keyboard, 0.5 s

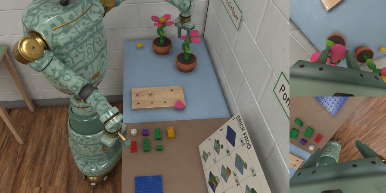R -157 970 623, -4 100 3, -55 0 -84, 110. L 207 906 1348, 1 100 1, -76 0 65, 50. Base. Camera 1896, -2 72 69, 100 3 0

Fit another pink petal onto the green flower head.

L> f4 x1
